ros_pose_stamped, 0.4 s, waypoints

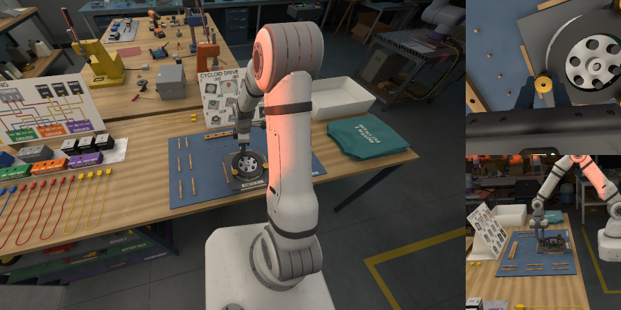R 532 31 74, -1 -4 -100, -100 8 1, 25. Base. Head -6 52. Camera -1 142 708, 61 -7 -79, -11 -99 0
pose: {position: {x: 0.5320, y: 0.0311, z: 0.0740}, orientation: {x: 0.679, y: -0.734, z: 0.012, w: 0.020}}
gripper: {position: 0.0251}
base: {forward: 0.0000, left: 0.0000, turn_left: 0.000}
head: {pan: -0.112, tilt: 0.906}

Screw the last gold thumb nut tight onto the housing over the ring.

pose: {position: {x: 0.5308, y: 0.0321, z: 0.0737}, orientation: {x: 0.303, y: -0.953, z: -0.002, w: 0.020}}
gripper: {position: 0.0000}
base: {forward: -0.0001, left: 0.0000, turn_left: 0.000}
